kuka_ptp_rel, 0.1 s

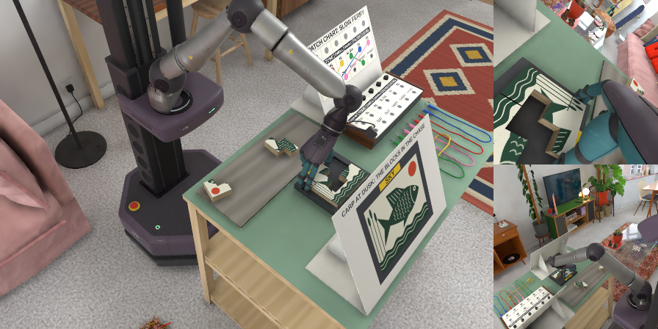R joints -29 46 -13 73 -26 77 119, 593 87 786, 0 -1 -100, -2 -100 1, 96, tips 15 -10 124, 24 102 126, 7 102 125, -10 40 60, -21 39 55. Torso joints 497. Base. Camera 955 -614 1725, -43 48 -76, 74 68 1

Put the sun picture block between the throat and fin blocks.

PTP_REL {A1 -0.06, A2 -0.37, A3 -0.04, A4 -0.08, A5 0.00, A6 0.40, A7 -0.21}
SET_little({little_x -0.2, little_y 0.4, little_z 1.2})
